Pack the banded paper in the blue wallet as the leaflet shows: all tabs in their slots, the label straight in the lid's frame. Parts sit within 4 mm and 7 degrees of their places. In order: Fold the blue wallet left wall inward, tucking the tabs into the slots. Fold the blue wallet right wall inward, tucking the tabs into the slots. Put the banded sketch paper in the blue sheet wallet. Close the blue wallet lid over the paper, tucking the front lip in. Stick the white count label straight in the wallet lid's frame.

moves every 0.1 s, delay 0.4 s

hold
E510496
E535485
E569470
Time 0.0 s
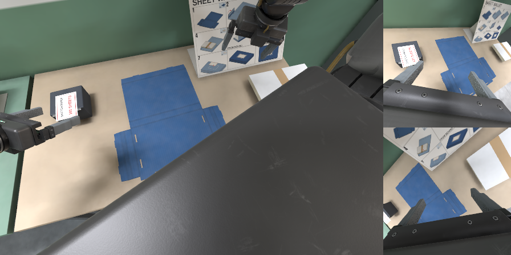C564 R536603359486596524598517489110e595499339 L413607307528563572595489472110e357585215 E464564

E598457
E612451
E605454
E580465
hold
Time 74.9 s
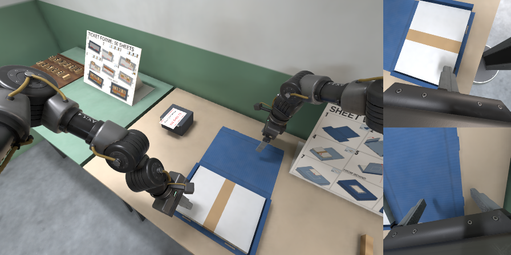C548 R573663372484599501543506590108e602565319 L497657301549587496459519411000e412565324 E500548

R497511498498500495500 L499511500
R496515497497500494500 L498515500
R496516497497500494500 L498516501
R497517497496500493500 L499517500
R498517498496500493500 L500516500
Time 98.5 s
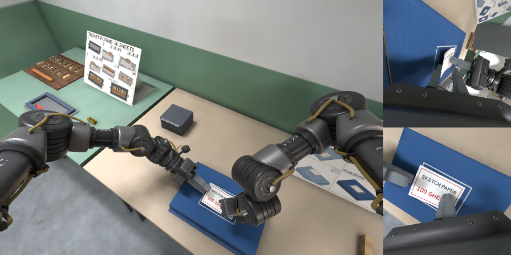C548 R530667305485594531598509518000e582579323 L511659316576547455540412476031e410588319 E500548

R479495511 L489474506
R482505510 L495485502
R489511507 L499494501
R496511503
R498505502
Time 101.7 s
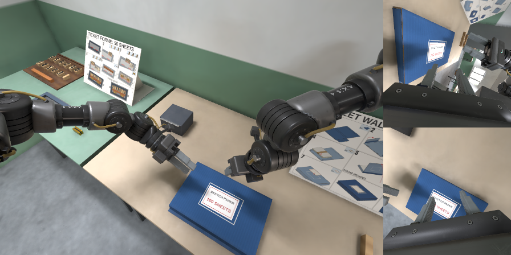C548 R536639323485594532598510518060e599548321 L498639323576547455540412476045e397574318 E500548

hold
hold
hold
R495506495500500500460
R488513489500500500460
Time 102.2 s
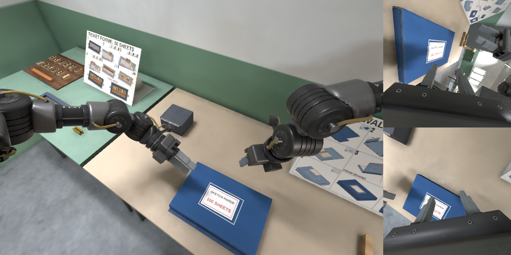C548 R546634327485594531598510518060e612545314 L498639323576547456540412476045e397574319 E500548

R480519483500500500460
R475523479500500500460e458515522
R472527476500500500460
R472529475500500500473
R474530475
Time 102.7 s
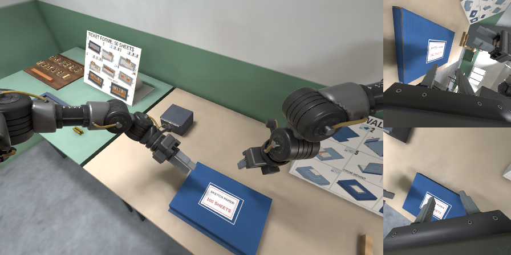C548 R544636325485594531598510518056e608547316 L498639323576547456540412476045e397574319 E500548

R476530477
R482529483
R488528488
R494523492
R498518495
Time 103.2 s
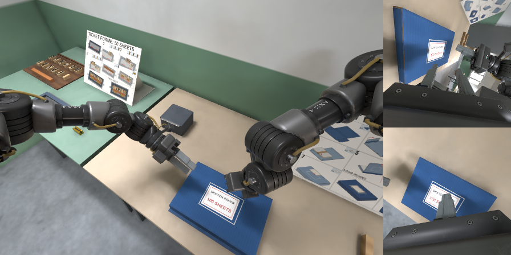C548 R531650314485594531598509518000e586558325 L498639323576547455540412476045e398574318 E500548

R499514498
R500512499
R500509500
R500506500
hold
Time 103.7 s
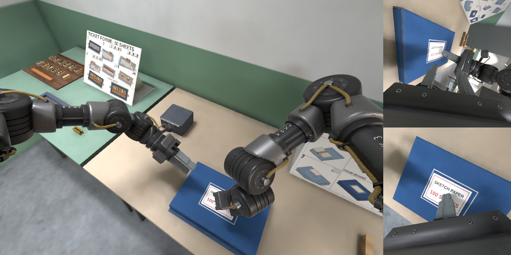C548 R525662308485594531598509518000e575572326 L498639323576547456540412476045e398574318 E500548

R501501499
R501501498
R502501498
R503501498
R503501497
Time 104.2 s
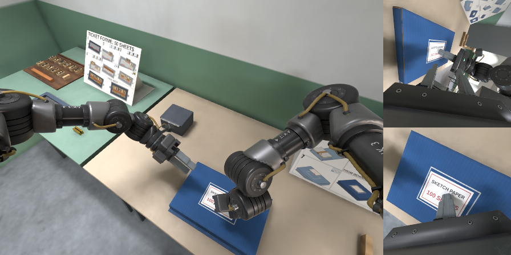C548 R525666308485594531598509518000e577576325 L498639323576547456540412476045e398574319 E500548

hold
hold
hold
R502492500
R503483502499500499540
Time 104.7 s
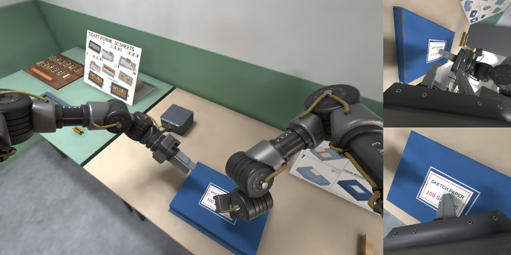C548 R526666307485594532598510518000e578576324 L498639323576547455540412476045e398574318 E500548

R505473506500500499540e498468507
R509468510500500500540e509461504
R516465516500500500540e527461499
R523466522500500500540
R528469526500500500531
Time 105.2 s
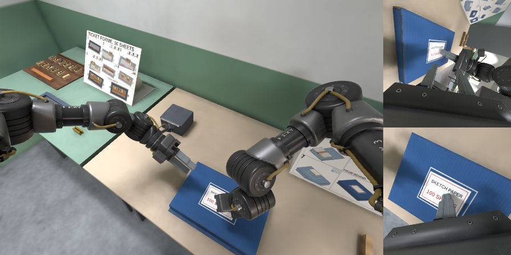C548 R526663308485594531598509518000e577573325 L498639323576547455540412476045e398574318 E500548

R529472527
R526475525
R521479521
R516483517
R513487513
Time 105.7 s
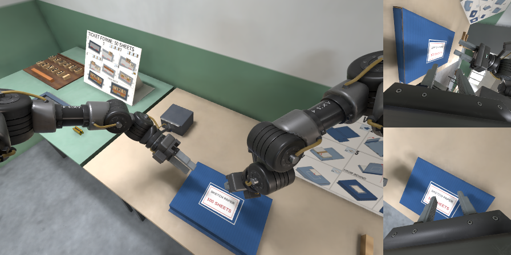C548 R535647316486594532598509518057e592555323 L498639323576547455540412476045e398574318 E500548

R508493507
hold
R500500500
hold
hold
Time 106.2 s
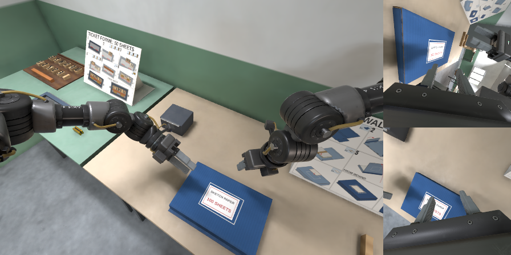C548 R545637326485594531598509518060e611547315 L498639323576547456540412476045e398574319 E500548

hold
hold
hold
hold
hold
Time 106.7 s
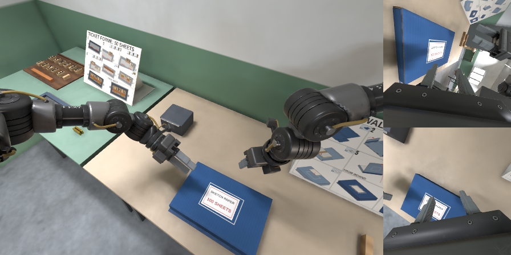C548 R546636327485594531598509518060e612547314 L498639323576547455540412476045e398574318 E500548

hold
hold
hold
hold
hold
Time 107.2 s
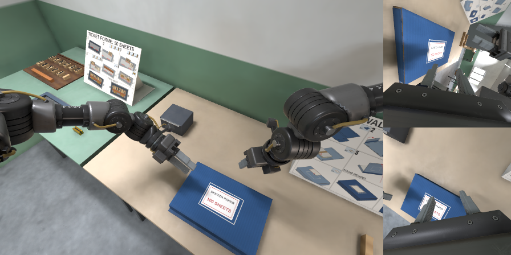C548 R546636327485594531598509518060e611547314 L498639323576547455540412476045e398574319 E500548

hold
hold
hold
hold
hold
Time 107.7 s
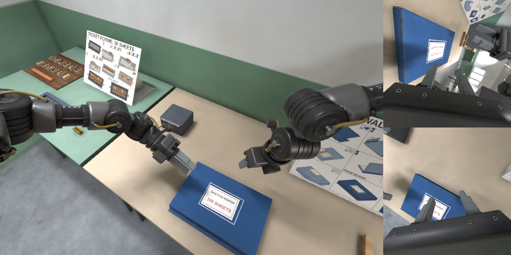C548 R546636327485594531598509518060e611547314 L498639323576547455540412476045e398574319 E500548

done
